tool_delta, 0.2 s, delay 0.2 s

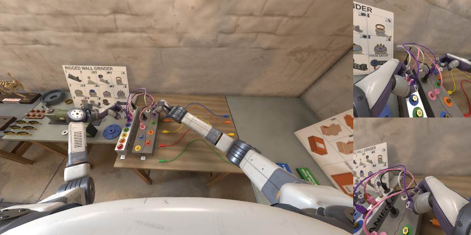R -142 554 501, -77 63 11, 4 -11 99, 6, tips 19 32 124, 15 61 125, 7 45 63, -10 43 56, -22 42 51. L -297 533 441, 78 63 0, -4 4 -100, 8, tips 16 -31 124, 17 -63 126, 7 -44 66, -10 -42 58, -22 -41 52. Base. Head 0 52. Camera 656, 0 78 62, 100 0 0

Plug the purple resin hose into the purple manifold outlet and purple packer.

R504501498500500500502t497498500i500501500m500499508r500498507l501498506 L503500497500500500499t500500500i499500500m499501508r500502508l501501505 B500500500 E499500
